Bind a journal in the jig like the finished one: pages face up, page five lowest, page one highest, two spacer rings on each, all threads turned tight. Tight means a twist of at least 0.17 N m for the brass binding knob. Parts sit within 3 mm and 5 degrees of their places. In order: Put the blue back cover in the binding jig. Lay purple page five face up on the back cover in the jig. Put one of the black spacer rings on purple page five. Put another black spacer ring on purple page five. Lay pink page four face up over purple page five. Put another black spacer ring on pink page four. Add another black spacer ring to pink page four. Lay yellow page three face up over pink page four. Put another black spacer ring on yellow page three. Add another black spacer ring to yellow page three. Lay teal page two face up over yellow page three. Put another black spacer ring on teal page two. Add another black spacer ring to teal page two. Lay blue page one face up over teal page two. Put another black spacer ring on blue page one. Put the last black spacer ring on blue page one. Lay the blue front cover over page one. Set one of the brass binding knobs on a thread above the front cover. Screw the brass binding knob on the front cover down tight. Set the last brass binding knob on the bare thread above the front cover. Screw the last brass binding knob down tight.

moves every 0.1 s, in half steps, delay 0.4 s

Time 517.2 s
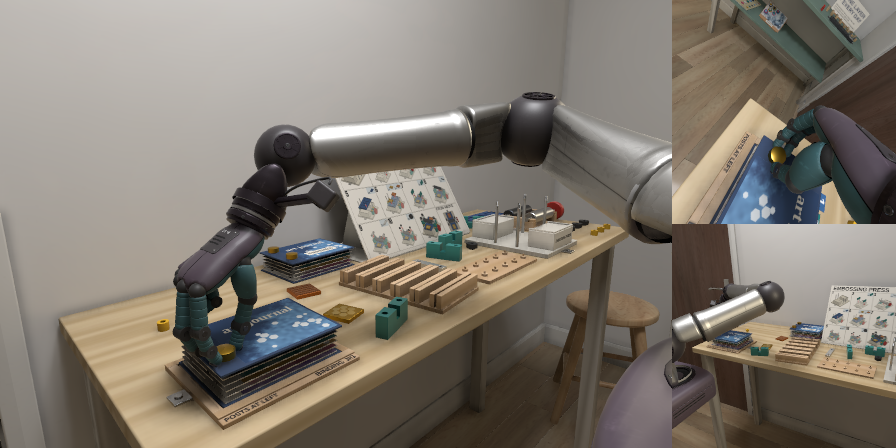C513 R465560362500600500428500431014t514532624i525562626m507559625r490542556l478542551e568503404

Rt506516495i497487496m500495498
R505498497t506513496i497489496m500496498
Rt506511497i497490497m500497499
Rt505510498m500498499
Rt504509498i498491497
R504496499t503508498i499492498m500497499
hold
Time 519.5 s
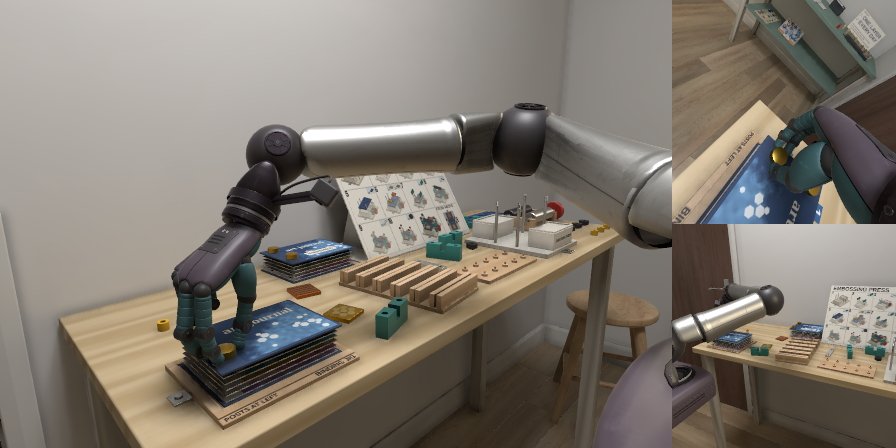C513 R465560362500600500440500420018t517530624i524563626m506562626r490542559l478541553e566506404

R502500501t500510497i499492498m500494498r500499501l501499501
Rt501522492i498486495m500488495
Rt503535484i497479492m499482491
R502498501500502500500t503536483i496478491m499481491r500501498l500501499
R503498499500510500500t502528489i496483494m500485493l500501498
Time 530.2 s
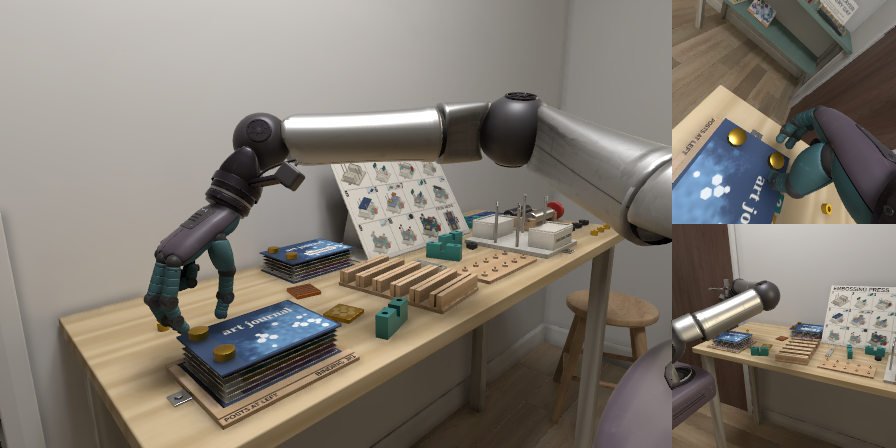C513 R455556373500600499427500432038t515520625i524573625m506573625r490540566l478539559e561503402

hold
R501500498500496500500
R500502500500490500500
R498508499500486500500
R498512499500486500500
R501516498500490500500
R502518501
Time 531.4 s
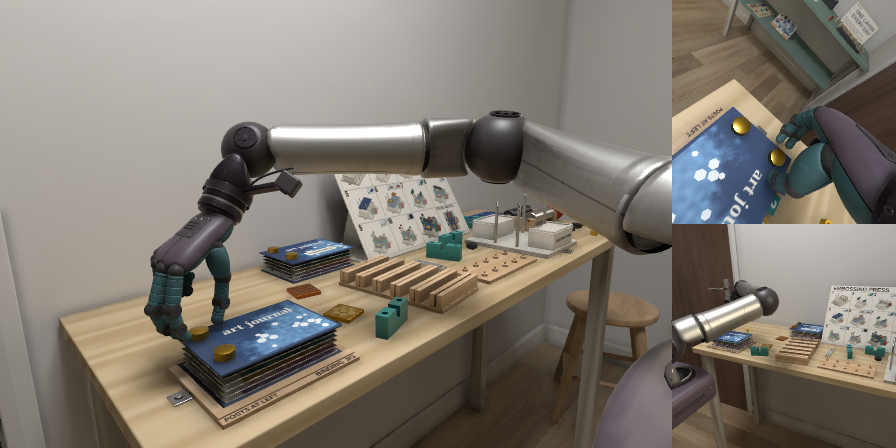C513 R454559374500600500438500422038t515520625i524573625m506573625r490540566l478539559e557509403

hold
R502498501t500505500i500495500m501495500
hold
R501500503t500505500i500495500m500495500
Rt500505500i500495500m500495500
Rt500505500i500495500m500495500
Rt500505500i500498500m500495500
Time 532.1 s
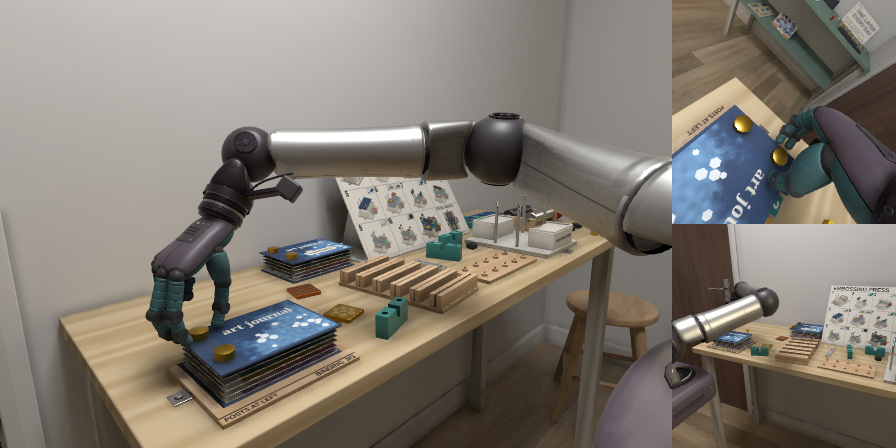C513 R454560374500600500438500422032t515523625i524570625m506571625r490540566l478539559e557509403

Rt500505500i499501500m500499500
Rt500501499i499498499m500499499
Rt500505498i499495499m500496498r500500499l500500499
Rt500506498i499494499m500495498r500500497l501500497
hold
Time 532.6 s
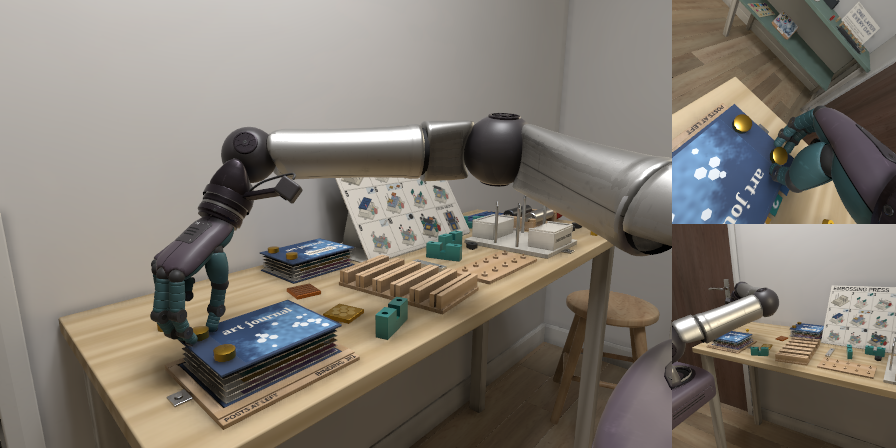C513 R454560374500600500438500422020t515530625i524566626m507565626r490540566l478539559e557509403

Rr500500497l501501497
Rr500500497
Rr500500497l500500498
Rr500500497l500500498
hold
hold
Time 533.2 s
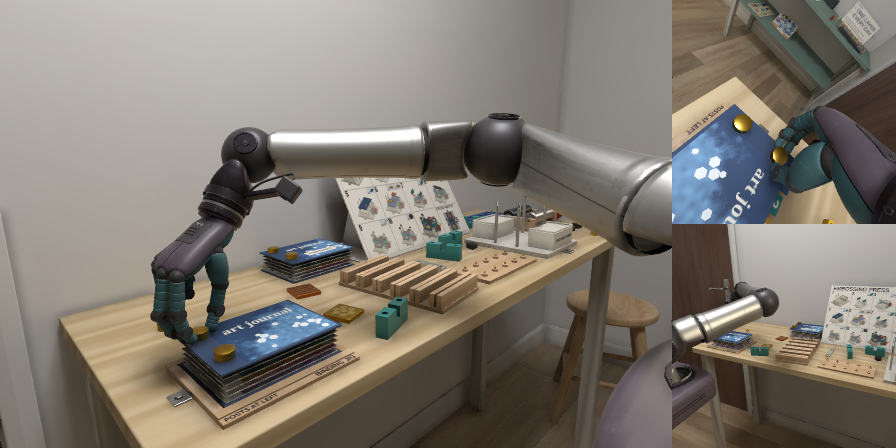C513 R454560374500600500438500422019t515530624i524565626m507564625r490540562l479540556e557509403

Rt501516495i499491497m499492497r500501499l500501499
R503496499t503529489i498484495m499485494
Rt505538481i497479491m499480490
R503496499r500501498l500501499
R503496499500506500500t506538481i496479492m498480490
R503498499498514499500l500501499
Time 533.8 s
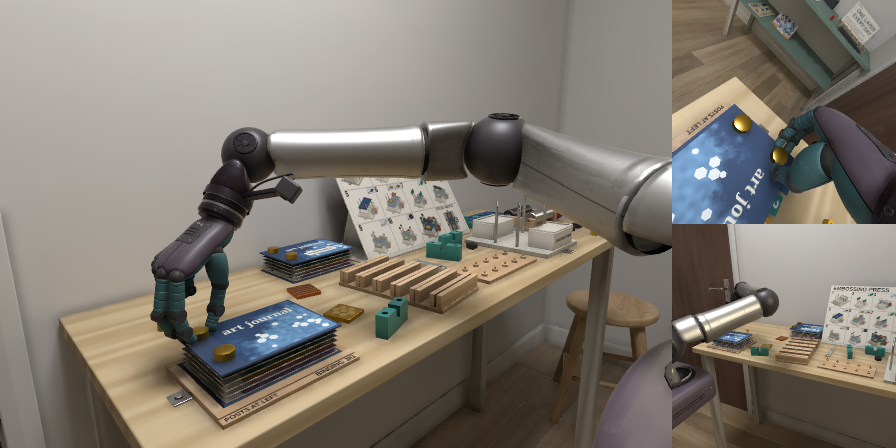C513 R454561374500600500438500422017t515531624i524564625m506564625r490541559l479541553e557509403

R503498499498520499500r499501499l500500499
R503498499499524502500
R503496499501524503500
R503496499501524503500
R501496498500520500500
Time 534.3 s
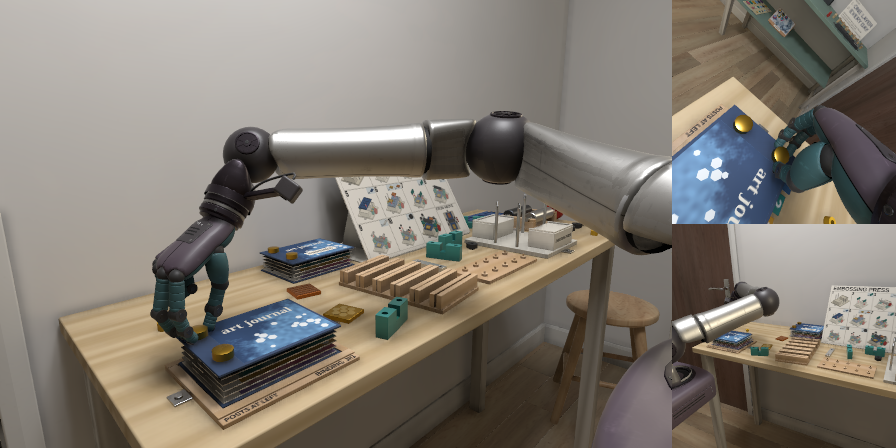C513 R454560374501600500435500424014t512533623i523563625m503562625r490542557l478542552e557509403

R500498500500514500500t511537481i497478491r500501499
R500498500500510500500
R502498501500508500500e506502502
R503496499500508500500
R503496499500510500500
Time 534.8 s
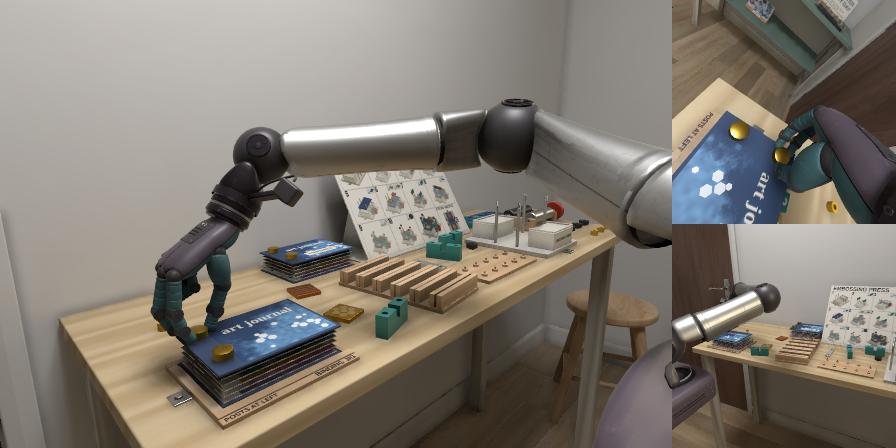C513 R454560374500600499423500436014t512533623i523563625m502562625r490543556l478542551e561504403

R503496499500514500500
R503498499502518501500
R503498499502522501500
R503498499500524500500
R503496499500520500500
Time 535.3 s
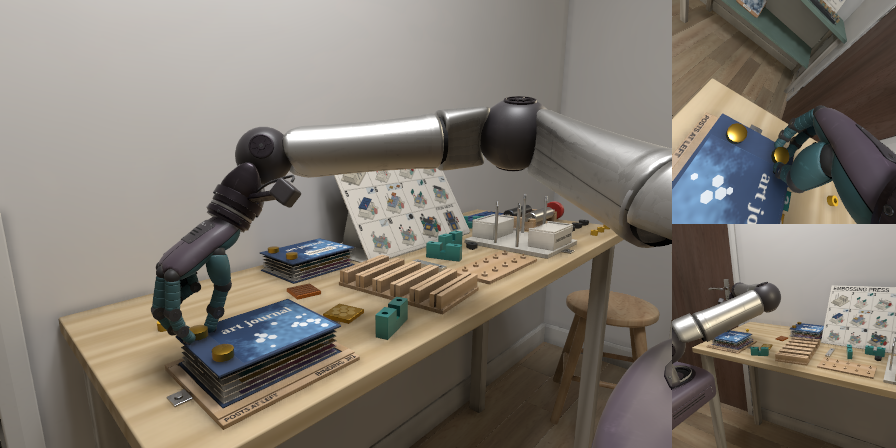C513 R454560374500600499420500440014t512533623i523563625m502561625r490543556l478542551e562504403

R503498499500514500500
R503498499500510500500
R502498501500510500500
R503498499500508500500t513536482m503483492
R503498499502508501500
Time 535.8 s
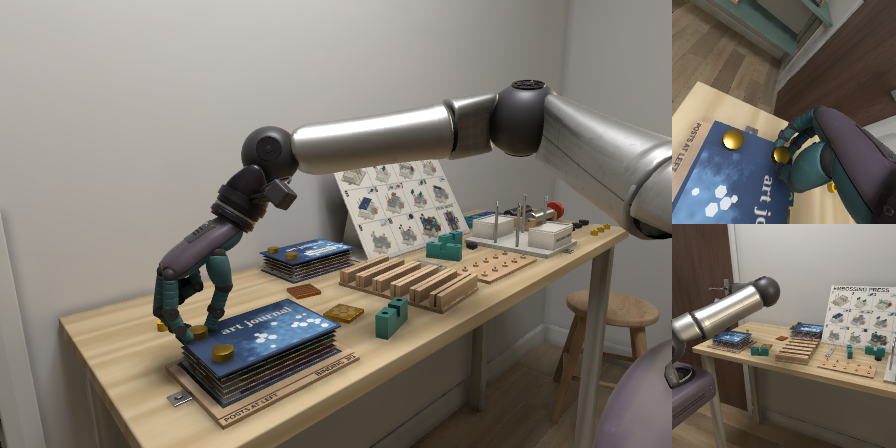C513 R454560374500600499412500452013t510534623i524563625m502560624r490543556l478542551e564499402

hold
hold
R503498499
hold
hold
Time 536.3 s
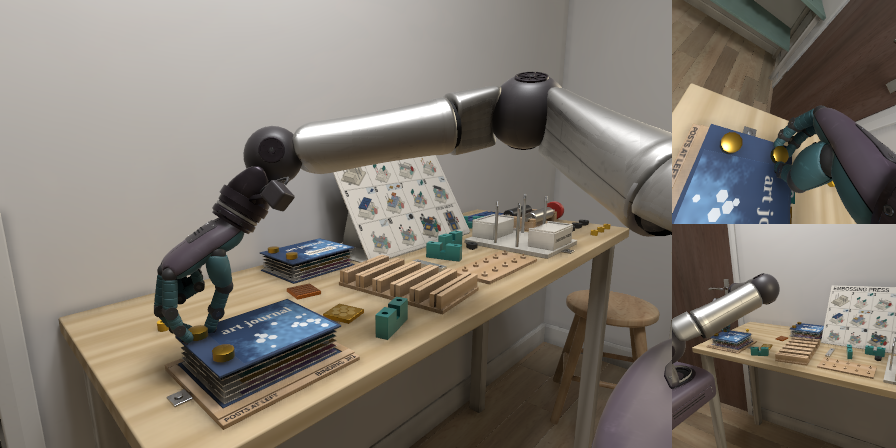C513 R454560374500600499409500458013t511534623i524563625m504561625r490543556l478542551e565496401

R503498499500508500500t514536481i496477490
R500498500500514500500
R503498499500520500500
R501496498500520500500
R503498499500498500500
Ri495476490m500483491
hold
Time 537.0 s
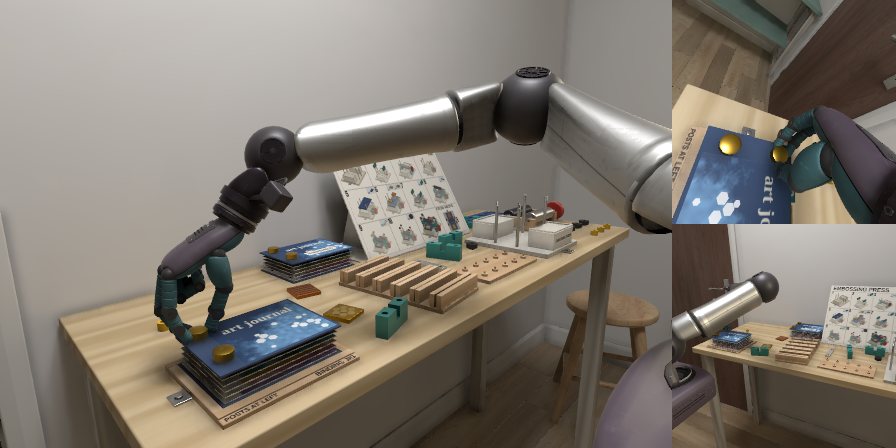C513 R454560374500600500408500461013t511534623i525563625m505561625r490543556l478542551e565494400

hold
Rt512536481i491474488m502491495
R504500495t511534482m502492495
Rt510527488i490477490m501496498
Rt509519493i490482493m500500499
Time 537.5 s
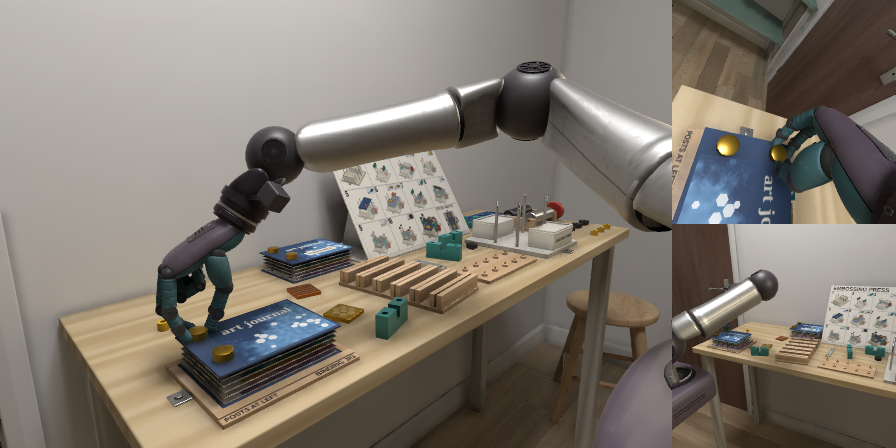C513 R454560375500600499407500463010t514535623i528563625m504555623r490543556l478542551e565493400

Rt509514495i493485495m501501500
Rt506512496i498487496m501502500
R503500497t504510497i498489497m501501501
Rt503509497i498490497m501501500
Rt503508498
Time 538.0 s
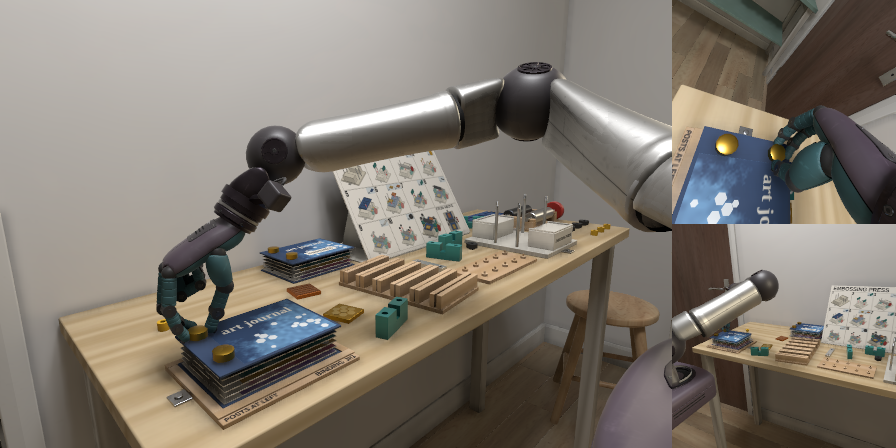C513 R454560375500600499407499463012t516534623i523566626m505557623r490543556l478542551e565494400

Rt502507499i499491498
R504500499t502506499m500499500
Ri499492498
hold
hold
R503500499
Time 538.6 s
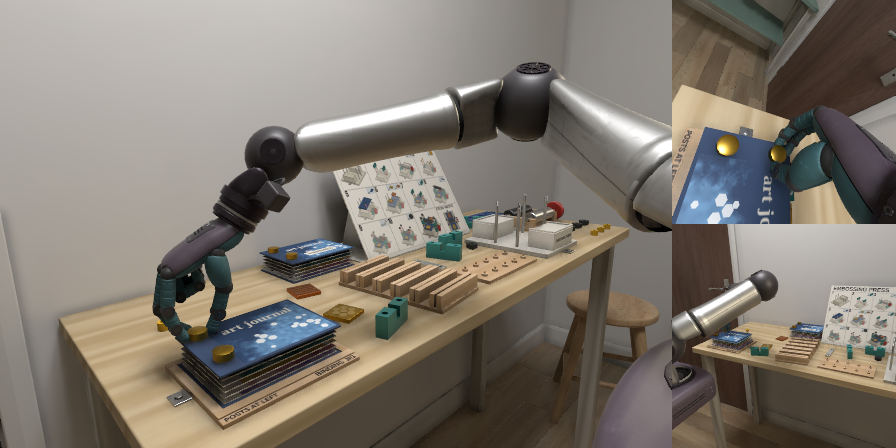C513 R454560375500600499407500463017t516532624i524566626m507562625r490543556l478542551e565494400

hold
R500498500
R499498502
hold
hold
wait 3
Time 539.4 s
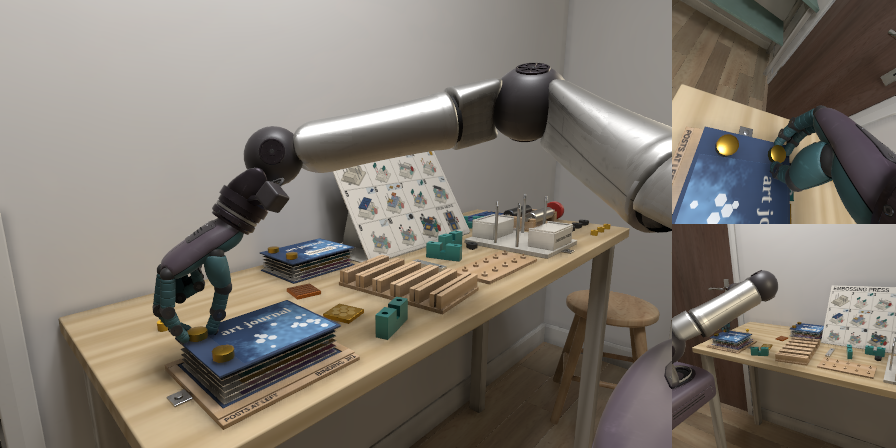C513 R454561375500600499407500463017t516532624i524566626m506562625r490543556l478542551e564494400

R502498501502496501500
R501498503501492503500
R503498503501488503500
R503498503499488502500
hold
R502498501t500507498
R502498501500498500500
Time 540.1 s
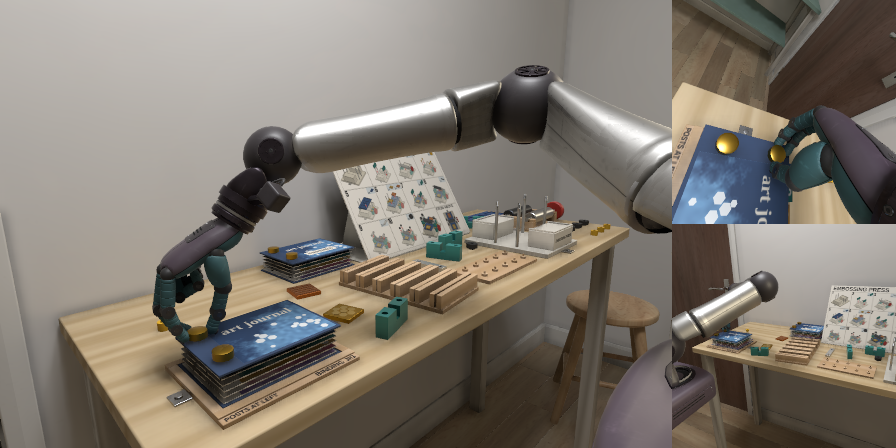C513 R454561375500600500408500460017t517532624i524566626m506561625r490543556l478542551e564495400

hold
hold
Rt499506498
Rt499503499i499496499
Rt501500500i500500501
Rt500498500i500502500m500502500
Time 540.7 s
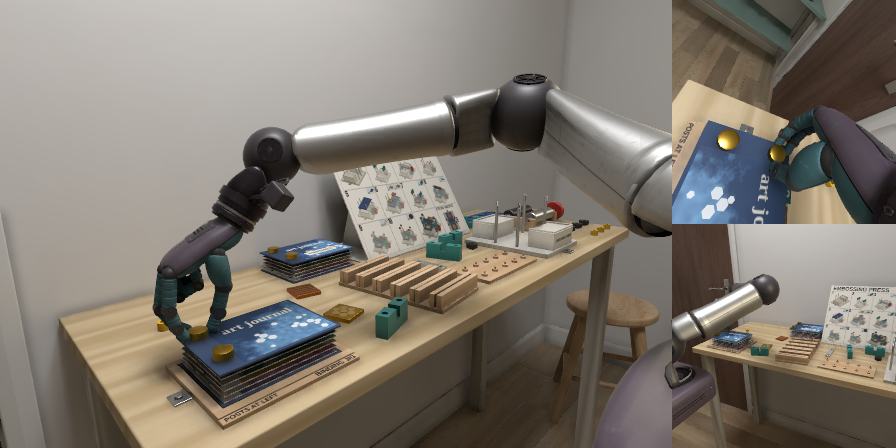C513 R454561376500600500410499456017t517532624i524566626m506561625r490543556l478542551e564497401

Rt500496500i500504499m500505500
Rt499490500i500509499m500512500r500499502l500499501
Rt499484500i499516499m500517500r501496503l500500503
Rt499487500i500510500r500499505l500499503
Ri500504500r500499503l501498506
Ri500499500r500500502l501499503
Rr500501504l500500503
Rr500501504l500500502
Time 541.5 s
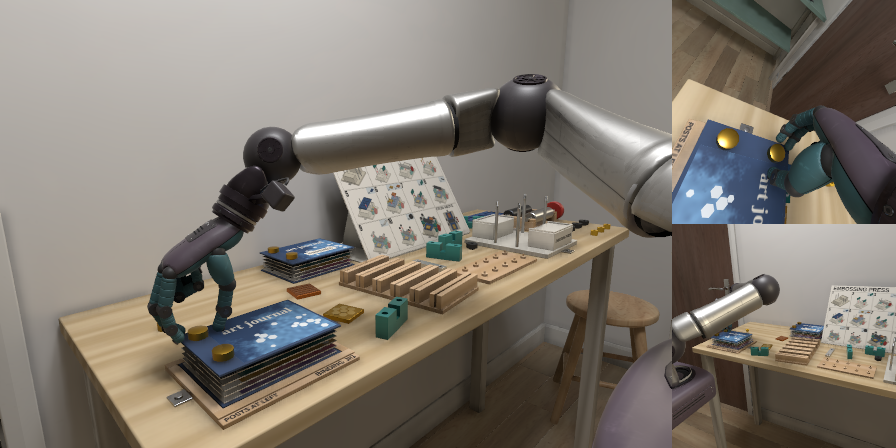C513 R454560376499600500410499456039t516521624i524577626m506574625r490541558l478541552e564497401

hold
R503486499
R503468499r500499501l501500501
R508442496500504500500e509472490
R518418491500512500500r500499501e524452484
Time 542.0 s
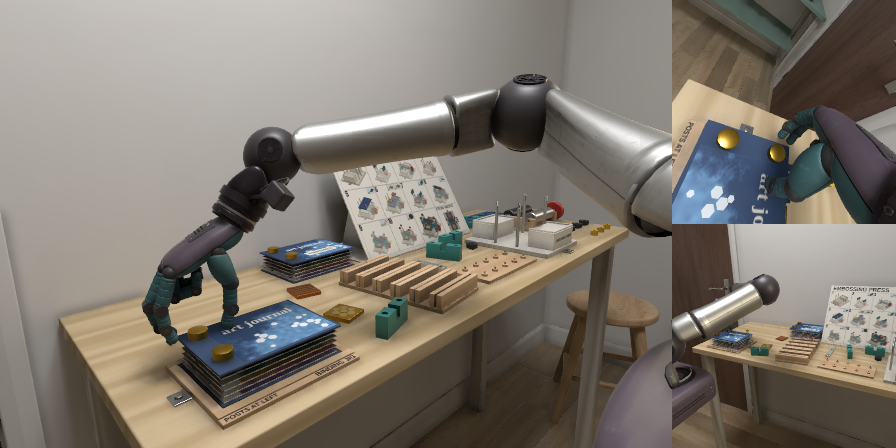C513 R454560376499600500410499456052t515513624i524581626m506580625r490541564l478540558e564497401

R535412482500522500500e542428473
R553420470500534500500e560406460
R566436464500542500500e572392445
R571446459500548500500e574386429
R573452460500548500500
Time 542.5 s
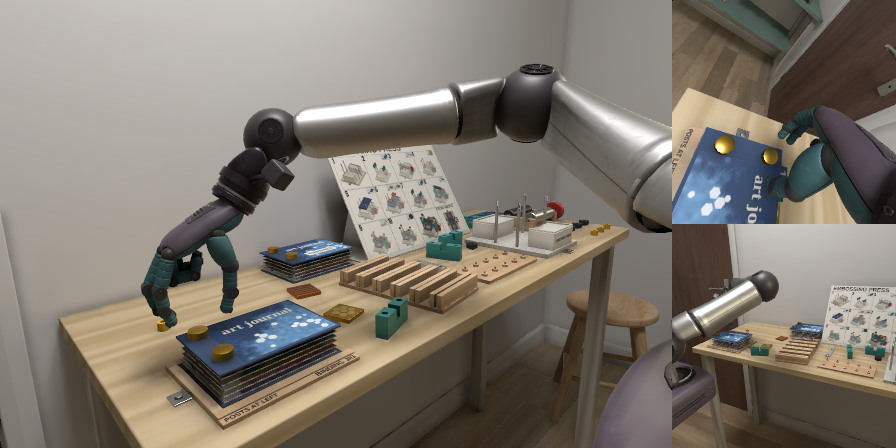C513 R454553375499600500409499458052t515513624i524581626m506580625r490540566l479540559e566493400

R576454458500548500500
R573454460500548500500
R573454460500548500500
R564458463499544497500
R553468470499536497500e543448409
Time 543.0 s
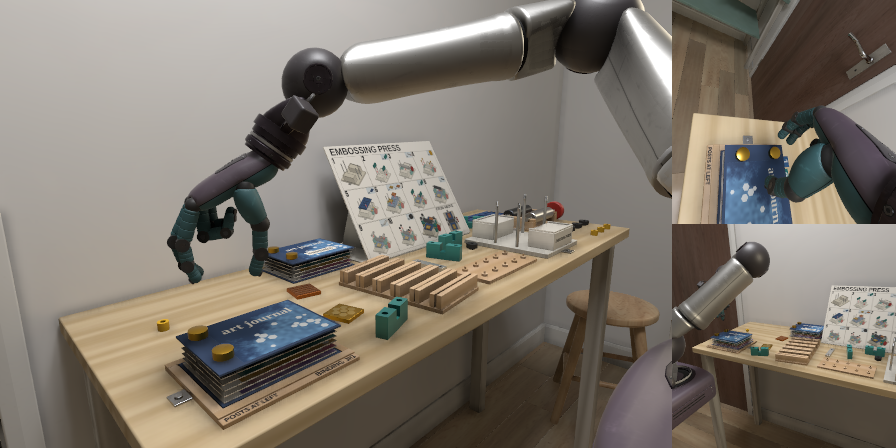C513 R467538368499600500401499486052t515513624i524581626m506580625r490540566l479540560e580471388

R536478480499524497500e528472442
hold
hold
hold
hold
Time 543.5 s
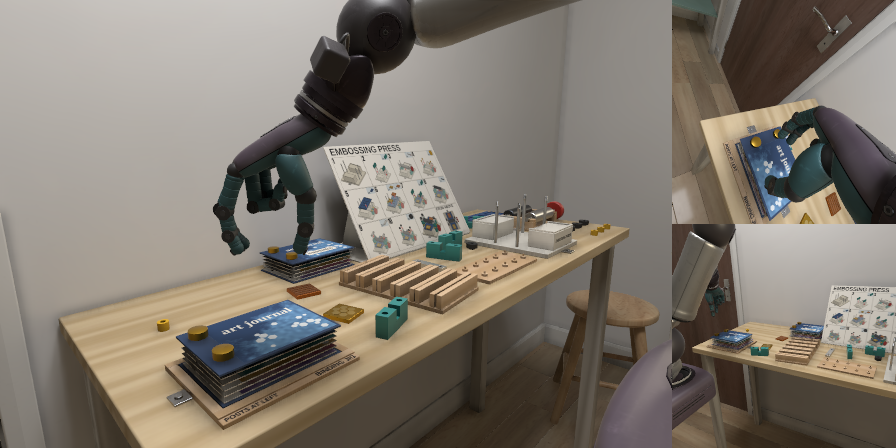C513 R481529361499600501402499519052t515513624i524581626m506580625r490540566l479540560e593452363

hold
hold
hold
hold
hold
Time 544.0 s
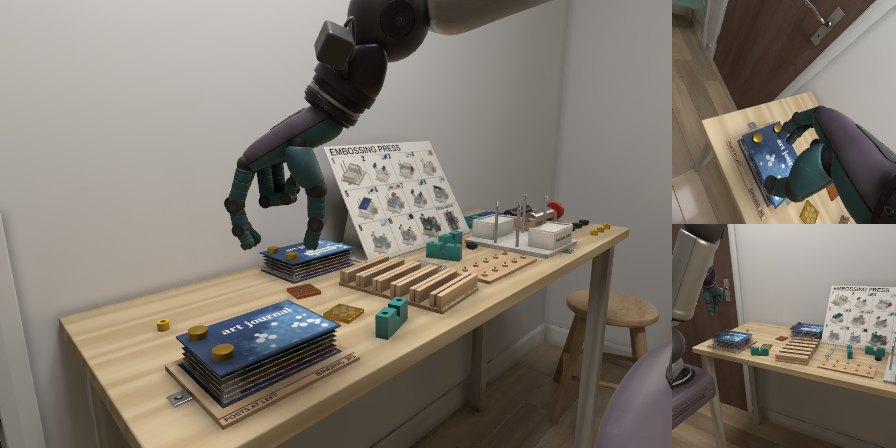C513 R483528359500600500403500524052t515513624i524581626m506580625r490540566l479540560e595450360

hold
hold
hold
hold
hold
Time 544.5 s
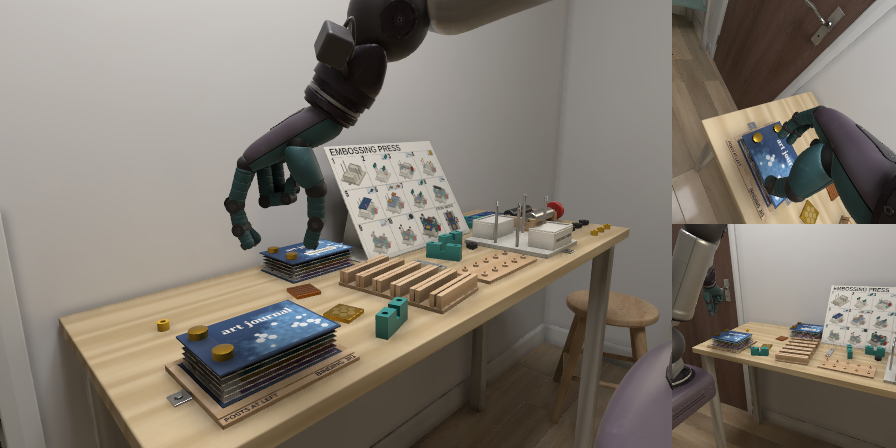C513 R483528359500600500403500524052t515513624i524581626m506580625r490540566l479540560e595450360

done
